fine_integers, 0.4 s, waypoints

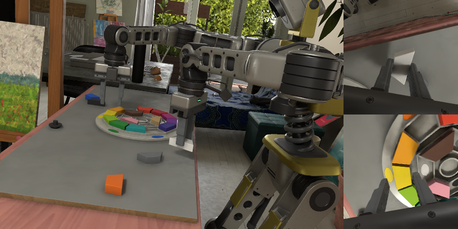R 579 -100 976, 1 0 -100, -99 13 -1, 43. L 391 185 971, 0 0 -100, 61 79 0, 28. Base. Camera 576 956 1266, -18 -94 -29, -98 15 12
57879,-9975,97610,-20687,23578,-86,4326,39060,18503,97143,10169,29702,13,2788,0,0,0

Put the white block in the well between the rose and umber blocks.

59360,-15003,98435,-24974,18570,-558,4326,43077,10682,98378,14764,27702,8,2589,2,-6,-3
